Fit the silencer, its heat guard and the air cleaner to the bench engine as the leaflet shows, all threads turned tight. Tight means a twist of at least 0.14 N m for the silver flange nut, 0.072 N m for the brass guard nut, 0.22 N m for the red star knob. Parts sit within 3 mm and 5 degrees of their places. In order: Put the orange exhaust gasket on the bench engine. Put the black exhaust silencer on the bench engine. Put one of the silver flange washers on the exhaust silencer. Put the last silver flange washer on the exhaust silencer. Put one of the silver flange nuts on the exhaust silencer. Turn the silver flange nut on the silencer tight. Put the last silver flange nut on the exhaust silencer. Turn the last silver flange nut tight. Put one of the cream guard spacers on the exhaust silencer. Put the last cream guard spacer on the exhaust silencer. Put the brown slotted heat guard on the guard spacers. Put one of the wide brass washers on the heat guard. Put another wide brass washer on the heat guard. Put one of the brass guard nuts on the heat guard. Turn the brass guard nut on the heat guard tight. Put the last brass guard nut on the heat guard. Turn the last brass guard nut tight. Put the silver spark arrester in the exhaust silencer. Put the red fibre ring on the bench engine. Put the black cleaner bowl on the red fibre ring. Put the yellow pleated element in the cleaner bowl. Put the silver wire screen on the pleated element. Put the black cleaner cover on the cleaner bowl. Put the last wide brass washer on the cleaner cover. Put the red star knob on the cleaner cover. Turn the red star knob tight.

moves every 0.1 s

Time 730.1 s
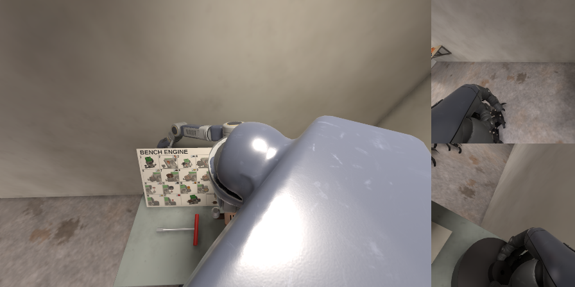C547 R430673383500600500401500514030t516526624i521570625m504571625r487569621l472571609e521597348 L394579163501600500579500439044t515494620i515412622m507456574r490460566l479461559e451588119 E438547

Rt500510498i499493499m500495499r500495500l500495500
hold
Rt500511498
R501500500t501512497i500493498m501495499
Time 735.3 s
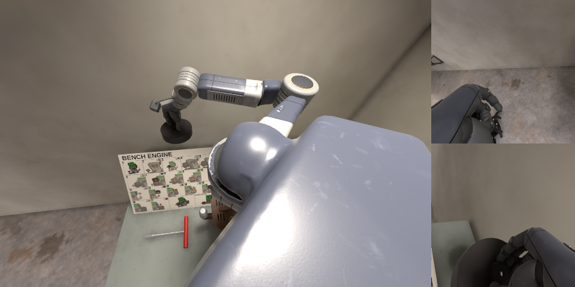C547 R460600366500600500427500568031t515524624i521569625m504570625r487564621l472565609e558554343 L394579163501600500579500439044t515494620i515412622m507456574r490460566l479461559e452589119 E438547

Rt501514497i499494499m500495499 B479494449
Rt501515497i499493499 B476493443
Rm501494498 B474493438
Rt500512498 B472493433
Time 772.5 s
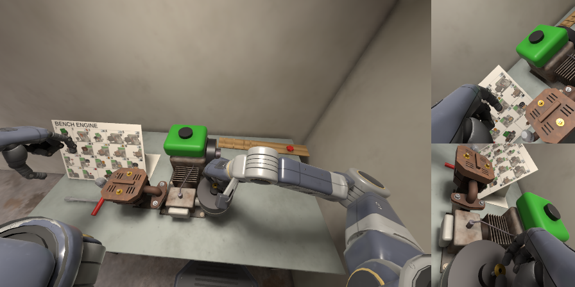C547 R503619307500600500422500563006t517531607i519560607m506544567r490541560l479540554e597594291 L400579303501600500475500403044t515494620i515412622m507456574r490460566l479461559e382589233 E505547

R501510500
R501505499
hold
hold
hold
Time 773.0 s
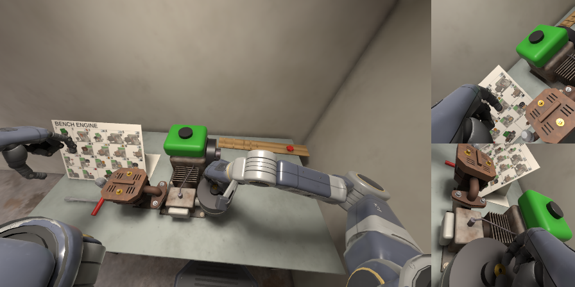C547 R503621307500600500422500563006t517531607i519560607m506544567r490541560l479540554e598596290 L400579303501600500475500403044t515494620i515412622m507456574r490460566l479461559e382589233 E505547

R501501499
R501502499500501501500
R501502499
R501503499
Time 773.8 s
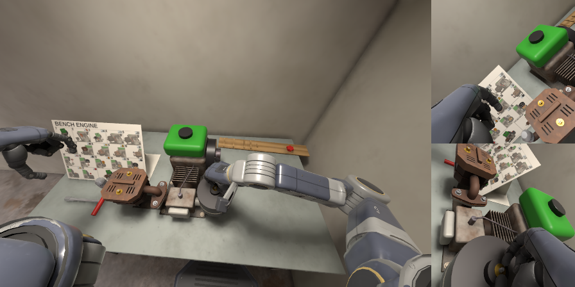C547 R503624307500600500423499564006t517531607i519560607m506544567r490541560l479540554e598598288 L400579303501600500475500403044t515494620i515412622m507456574r490460566l479461559e382589233 E505547

Rt500501500i500499500
Rt500499500i500501500
Rt499497500i500502500
Rt500496500i500504500
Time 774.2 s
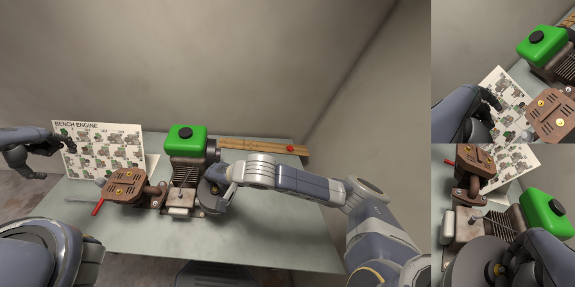C547 R503624307500600500423500564009t517529607i518561607m506544567r490541560l479540554e598598288 L400579303501600500475500403044t515494620i515412622m507456574r490460566l479461559e382589233 E505547

Rt500498500i499505500m500499503r500500502l500500502
Rm500499505r500499503l500499504
Rm500499505r500498503l500499504
Rm500500504r500499503
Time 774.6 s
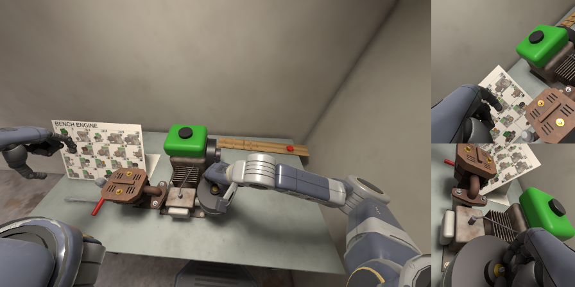C547 R503624307500600500423500564011t517528607i518566607m506543572r490540563l479539558e598598288 L400579303501600500475500403044t515494620i515412622m507456574r490460566l479461559e382589233 E505547

hold
Rr500500502l500500501
Rr500500502
Rr500501501
R501498500
R505488502500501500500
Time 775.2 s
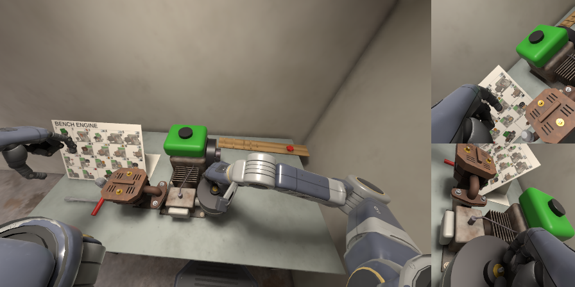C547 R503623308500600500423500564012t517528607i518566607m506543574r490540566l478539559e598598288 L400579303501600500475500403044t515494620i515412622m507456574r490460566l479461559e382589233 E505547

R512479507500503500500t500496500i499504500e506486504
R525482516500507500500t498488501i498512500e516488494
R537490525500511500500e523495482
R543496530500513500500t499493500
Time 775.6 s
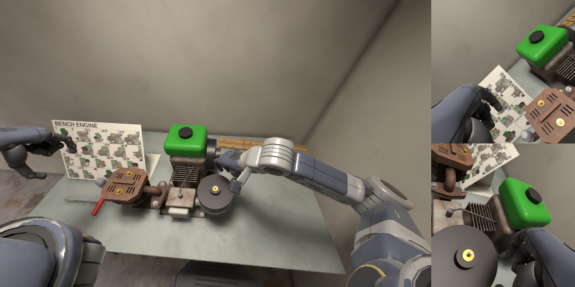C547 R515617317500600500432500573028t515517607i516576608m506543574r490540566l478539559e605594285 L400579303501600500475500403044t515494620i515412622m507456574r490460566l479461559e382589233 E505547

R544500530500514500500i500502500
R543503530500515500500
R542505530500515500500
R542506530500516500500e511501482
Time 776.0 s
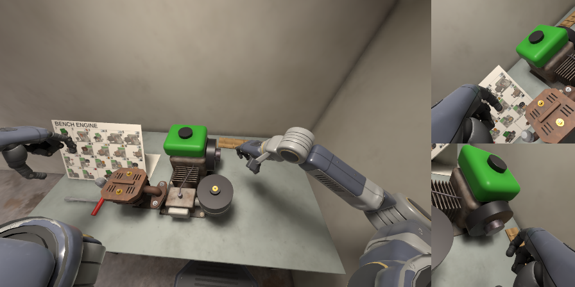C547 R534619331499600500450500587029t516517607i516577608m506543574r490540566l478539559e612596274 L400579303501600500475500403044t515494620i515412622m507456574r490460566l479461559e382589233 E505547

R543507530501517499500e509499486
R542508529501518499500e506501489
R541509528500518500500e504502492
R541510529500518500500e502502494
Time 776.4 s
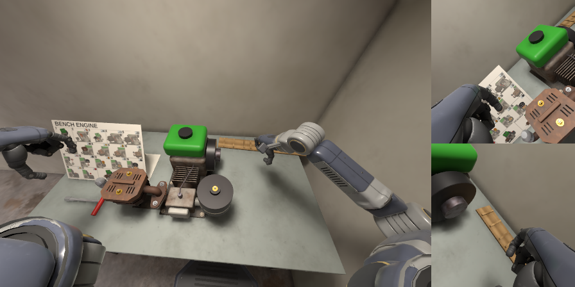C547 R550622342500600500472500596029t516517607i516577608m506543574r490540566l478539559e615596269 L400579303501600500475500403044t515494620i515412622m507456574r490460566l479461559e382589233 E505547

R540510529501518500500e500502497
R539510527501518500500e499502500
R539511527500518499500e498501503
R539512528500517499500e497500505
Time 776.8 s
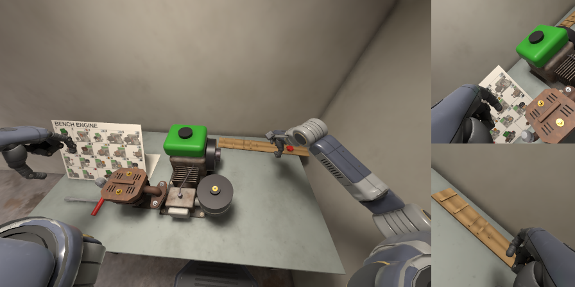C547 R570628357500600500503500600029t516517607i516577608m506543574r490540566l478539559e615597269 L400579303501600500475500403044t515494620i515412622m507456574r490460566l479461559e382589233 E505547

R539513528501517500500e496500507
R540515528501518500500e495500509
R541516528500518500500e493499512
R540517528500517500500e492498514
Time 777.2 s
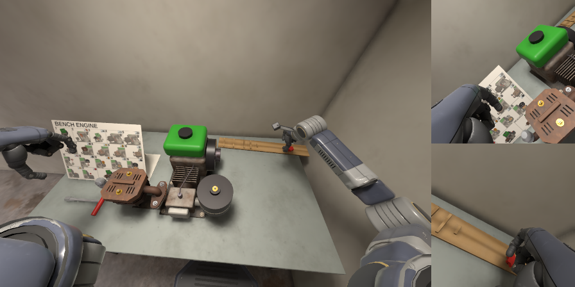C547 R588635370499600499530501595029t516517607i516577608m506543574r490540566l478539559e612597273 L400579303501600500475500403044t515494620i515412622m507456574r490460566l479461559e382589233 E505547

R539518528501516499500e491497516
R538521528501515499500e489497518
R537524527501514500500e486497520
R534527524501513500500
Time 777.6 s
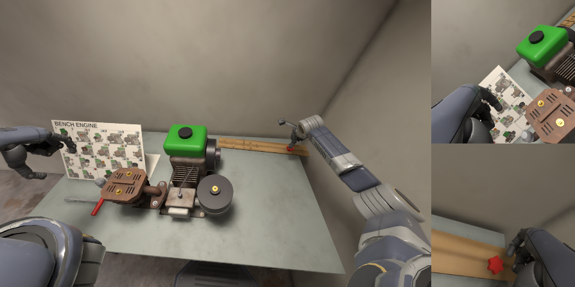C547 R605645382499600499551501586029t516517607i516577608m506543574r490540566l478539559e608595280 L400579303501600500475500403044t515494620i515412622m507456574r490460566l479461559e382589233 E505547

R530529521501512499500
R520528514501509499500
R510524507501506499500
R504514503
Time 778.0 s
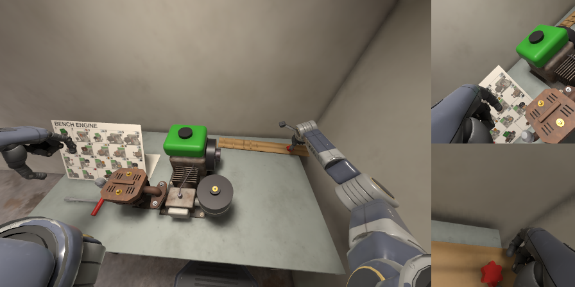C547 R613657387500600500561500579029t516517607i516577608m506543574r490541566l478539559e600595287 L400579303501600500475500403044t515494620i515412622m507456574r490460566l479461559e382589233 E505547

hold
R500499499500500500500
hold
R500501499
R501507499
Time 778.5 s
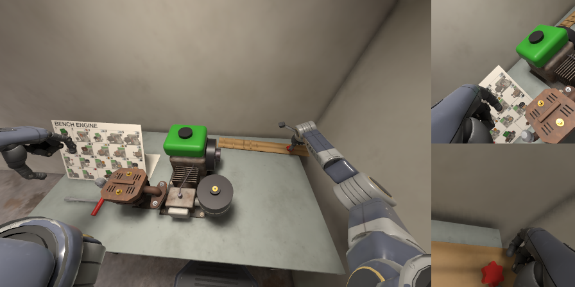C547 R613657388500600500561500579029t516517607i516577608m506543574r490541566l478539559e599596288 L400579303501600500475500403044t515494620i515412622m507456574r490460566l479461559e382589233 E505547

R501513498
R501515498
R501514498
R500511499
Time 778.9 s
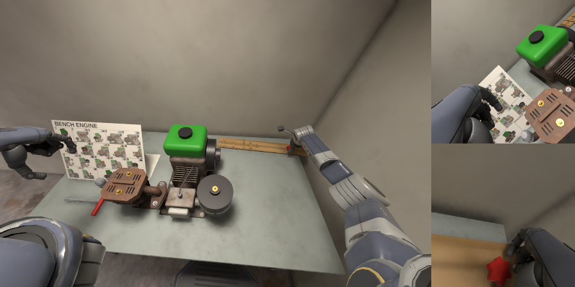C547 R613663388500600500561500579029t516517607i516577608m506543574r490541566l478539559e597598289 L400579303501600500475500403044t515494620i515412622m507456574r490460566l479461559e382589233 E505547

R500508499
R500504499
hold
hold
Rt501505499i500496500
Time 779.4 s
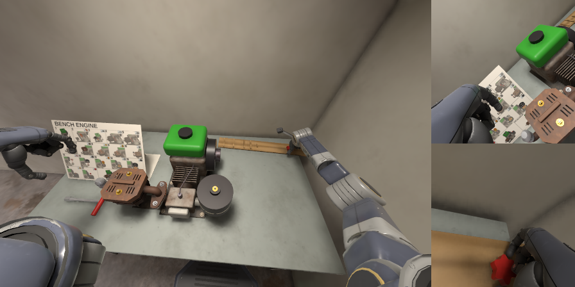C547 R613666388500600500561500579029t516517607i516577608m506543574r490541566l478539559e596598289 L400579303501600500475500403044t515494620i515412622m507456574r490460566l479461559e382589233 E505547

Rt501513499i501488500
Ri501488500
Rt500501499i500499499
Rt501503498i501496497m500500498r500500498l501500498
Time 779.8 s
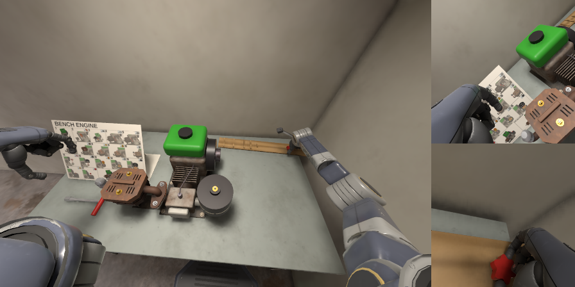C547 R613666388500600500561500579019t516523607i517571609m506543574r490541566l478539559e596598289 L400579303501600500475500403044t515494620i515412622m507456574r490460566l479461559e382589233 E505547

Rt501508497i502492495m500500497r500500497
Rm500500497l501500497
Rt501511497i502490497m500500497r500500497
Rm500500497r500500497l500500498
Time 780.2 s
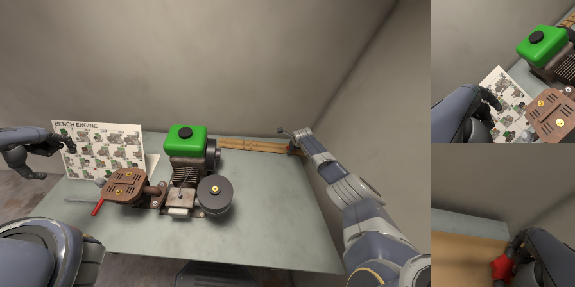C547 R613666388500600500561500579019t517523606i517571607m506544570r491540563l479539557e596598289 L400579303501600500475500403044t515494620i515412622m507456574r490460566l479461559e382589233 E505547

Rm500500497l500500498
Rm500500497r499500497l500500498
hold
Ri501489496m500500497r500501497l500501498
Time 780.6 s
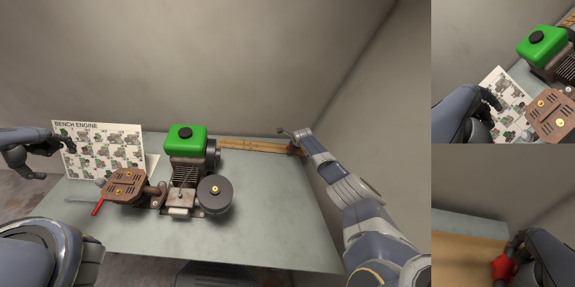C547 R613666388500600500561500579019t517524606i518571607m506544567r490540559l479539554e596598289 L400579303501600500475500403044t515494620i515412622m507456574r490460566l479461559e382589233 E505547

hold
R500499498
Rm500501498r500501498l500501498
hold
hold
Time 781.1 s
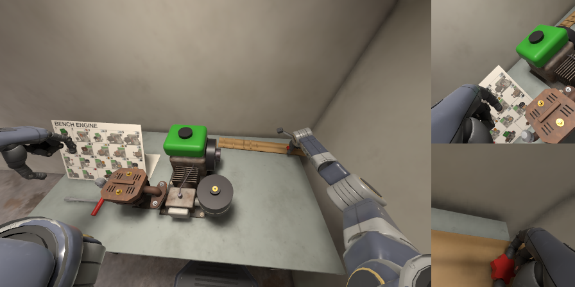C547 R613666387500600500561500579019t517523606i517571607m506544564r490542556l478541551e596598289 L400579303501600500475500403044t515494620i515412622m507456574r490460566l479461559e382589233 E505547

R500492499m500501499r499502499l500501499
R499483499500499500500
R499474498501496500500e513492495
R499467497500492501500
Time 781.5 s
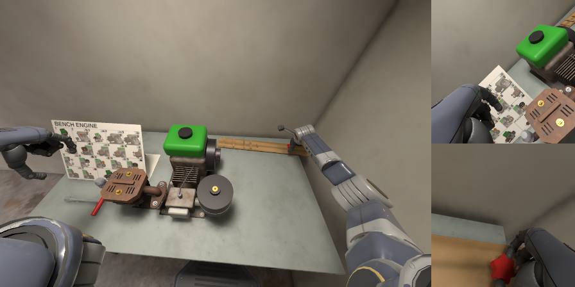C547 R613660387500600500559500581020t517523606i517571607m506545563r490543555l478542551e600597287 L400579303501600499475500403044t515494620i515412622m507456574r490460566l479461559e382589233 E505547

R497461495500489501500
R494458493500487500500
R492457490500485500500
R489458487500484500500e518489487
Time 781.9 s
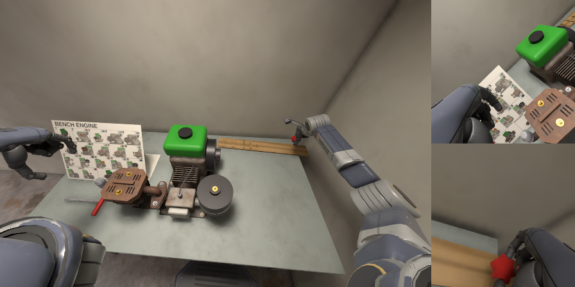C547 R610642385500600500542500591020t517523606i517571607m506545563r490543555l478542551e607593282 L400579303501600500475500403044t515494620i515412622m507456574r490460566l479461559e382589233 E505547

R486460485500483500500
R484462483499482501500
R483464482499482501500
R482467481500482500500
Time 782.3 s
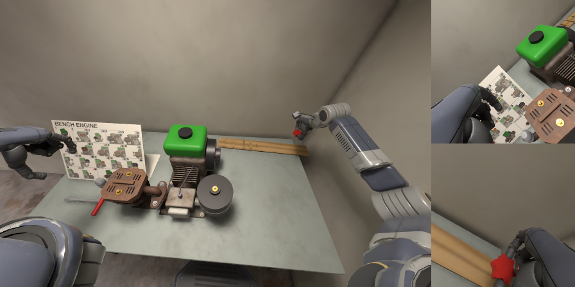C547 R604627379500600500519500598020t517523606i517571607m506545563r490543555l478542550e614589276 L400579303501600500475500403044t515494620i515412622m507456574r490460566l479461559e382589233 E505547

R481470480500482500500
R480471479500482501500e509491492
R478473478499482501500
R478475476499482500500
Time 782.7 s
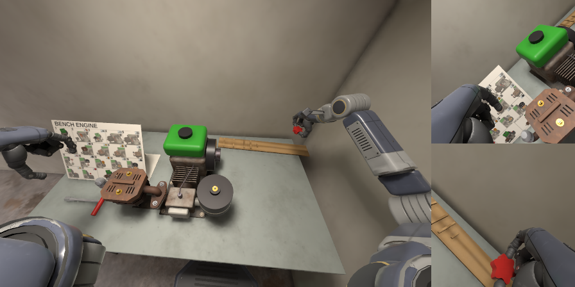C547 R594612369500600500488500599020t517523606i517571607m506545563r490543555l478542550e618586272 L400579303501600500475500403044t515494620i515412622m507456574r490460566l479461559e382589233 E505547

R477476475500482500500
R475477475500482501500
R474478474499482501500
R473480472499482500500e503494498
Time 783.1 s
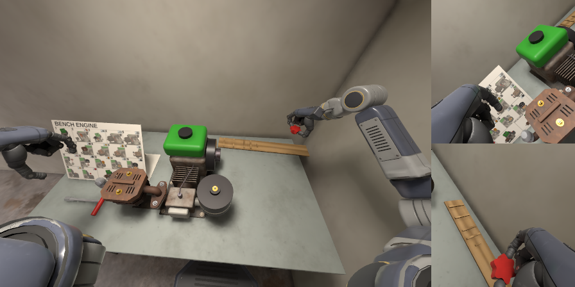C547 R585603359500600500464500593020t517523606i517571607m506545563r490543555l478542550e620585270 L400579303501600500475500403044t515494620i515412622m507456574r490460566l479461559e382589233 E505547

R472482471500483500500e503494497
R471484470500484501500e502497498
R470487469499485501500e501499499
R471491470499487500500
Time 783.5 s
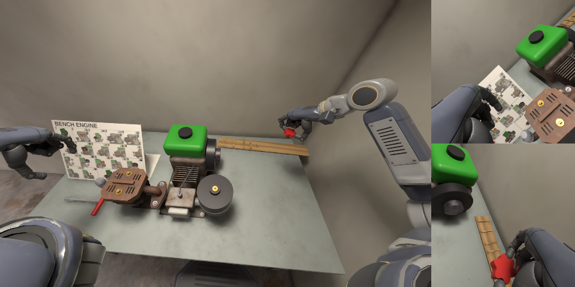C547 R570595345500600500439500579020t517523606i517571607m506545563r490543555l478542551e621583268 L400579303501600500475500403044t515494620i515412622m507456574r490460566l479461559e382589233 E505547

R475498475500490500500
R482505481500492501500
R491505489
hold
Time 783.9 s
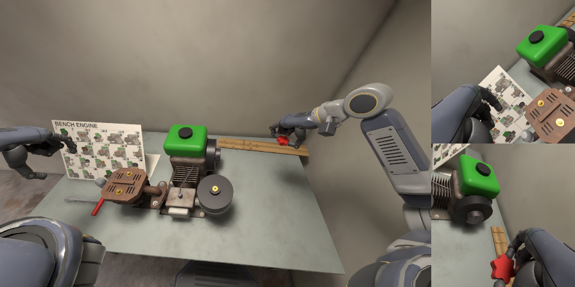C547 R562595337500600500430500572020t517523606i517571607m506545563r490543555l478542550e621586267 L400579303501600500475500403044t515494620i515412622m507456574r490460566l479461559e382589233 E505547

R500500499499500500500
hold
hold
B497506498
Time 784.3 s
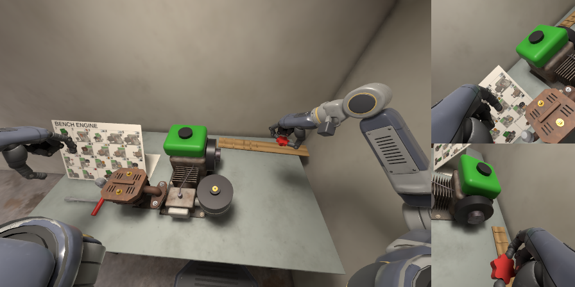C547 R562596336500600499430500571020t517523606i517571607m506545563r490543555l478542550e620586268 L400579303501600500475500403044t515494620i515412622m507456574r490460566l479461559e382589233 E505547

B491515496
B485526493
B479536490
B475544488
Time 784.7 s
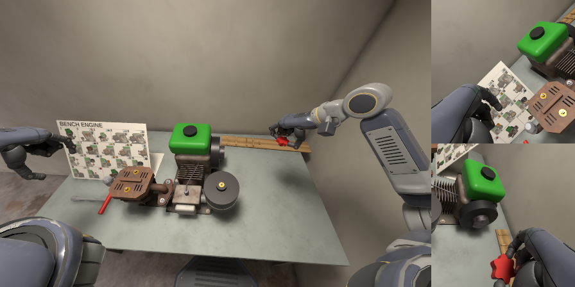C547 R561596336499600499430500571020t517523606i517571607m506545563r490543555l478542550e617585265 L399579303500600499475499403044t515494620i515412622m507456574r490460566l479461559e378589232 E505547

B472549486
B470553485
B469554485
B470553485
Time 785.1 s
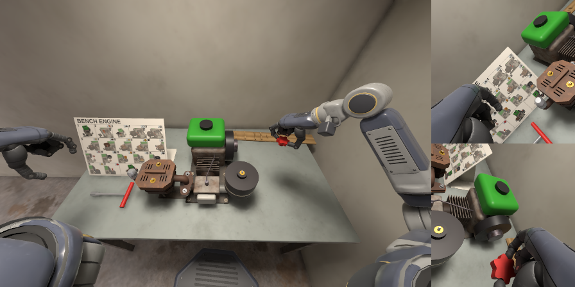C547 R562596336500600499430500571020t517523606i517571607m506545563r490543555l478542550e620586268 L400579303501600500475500403044t515494620i515412622m507456574r490460566l479461559e382589233 E505547

B471551486
B474546487
B478538489
B483529492
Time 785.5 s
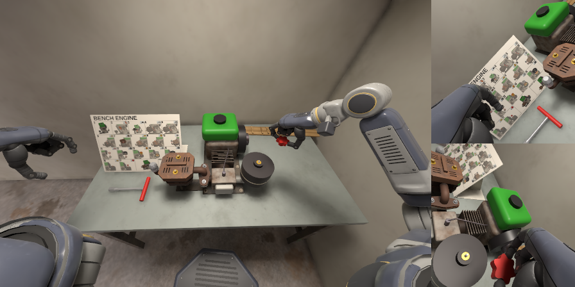C547 R562595337500600500430501571020t517523606i517571607m506545563r490543555l478542550e622586268 L400580304501600500475500403044t515494620i515412622m507456574r490460566l479461559e383589234 E505547

B488520495
B494510497
hold
hold
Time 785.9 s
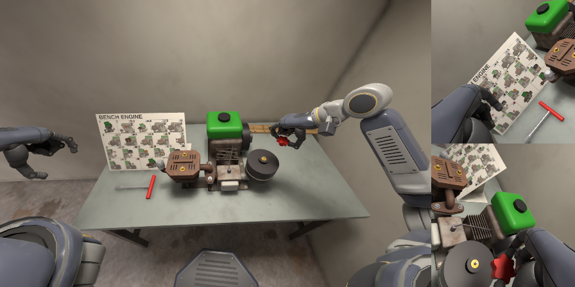C547 R563595337500600500430500572020t517523606i517571607m506545563r490543555l478542550e621586268 L401579304501600500475500403044t515494620i515412622m507456574r490460566l479461559e383589234 E505547

hold
hold
hold
Rt500511496i502490497
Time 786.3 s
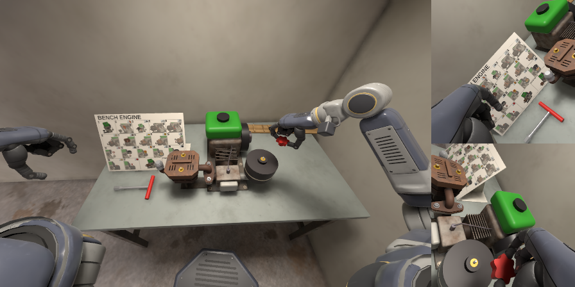C547 R562596336500600499430500571020t517523606i517571607m506545563r490543555l478542550e620586268 L400579303501600500475500403044t515494620i515412622m507456574r490460566l479461559e382589233 E505547

hold
hold
R497502500500493500500
R493504501500485500500
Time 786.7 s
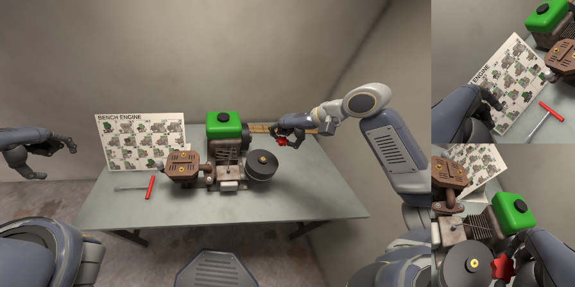C547 R561596337500600499427501568020t517524606i518571608m506545563r490543555l478542550e620586268 L400579303501600500475500403044t515494620i515412622m507456574r490460566l479461559e382589233 E505547

R492505501500482500500
R494505501500482500500
R495505500500482500500
R495505500500482500500
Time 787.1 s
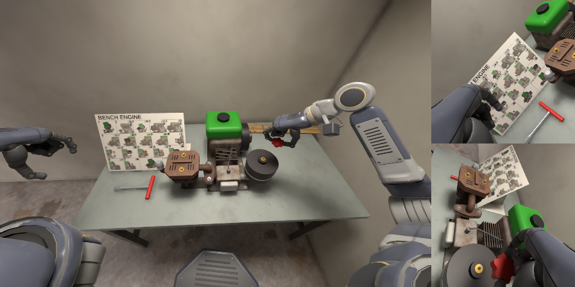C547 R558598337500600499411501546020t517524606i518571608m506545563r490543555l478542550e617587273 L400579303501600500475500403044t515494620i515412622m507456574r490460566l479461559e382589233 E505547

R496505500501482501500
R496504500500482501500e495497510
R496504500500482500500
R496505500500482499500
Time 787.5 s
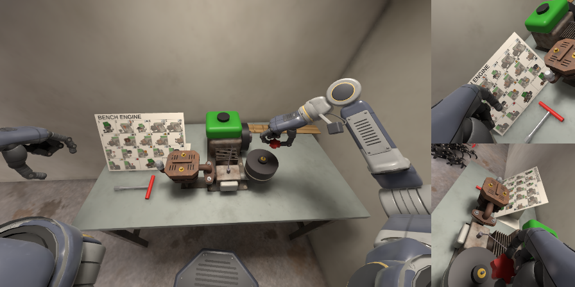C547 R556600338500600500402500519020t517524606i518571608m506545563r490543555l478542550e614586278 L400579303501600500475500403044t515494620i515412622m507456574r490460566l479461559e382589233 E505547

R496505500500482500500
R497505500500482500500
R497505500500482500500
R497505500500482500500
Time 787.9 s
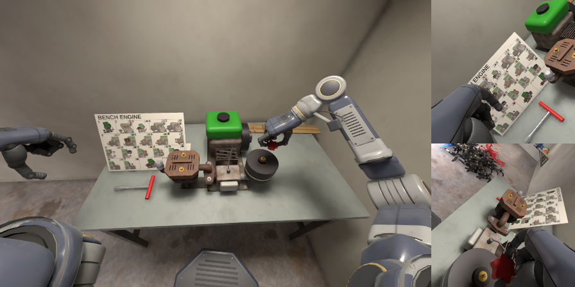C547 R554603338500600499400500491020t517524606i518571608m506545563r490543555l478542550e610585283 L400579303501600500475500403044t515494620i515412622m507456574r490460566l479461559e382589233 E505547

R497505500501482500500e493491511
R497506500500482500500e497484509
R498506500500482500500e496483510
R498506500500482500500e494484511
